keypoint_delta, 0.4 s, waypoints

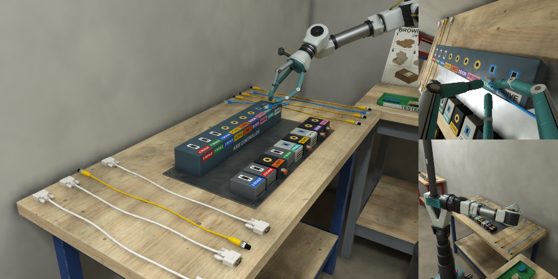R 231 419 1298, -59 66 -46, 52 75 41, 19, tips 0 -16 200, 13 8 200, -14 8 200. Base. Camera 532, 0 41 91, 100 0 0

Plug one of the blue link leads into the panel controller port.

R481519487500499498505505502t500500500i501501500m500500500 B500500500
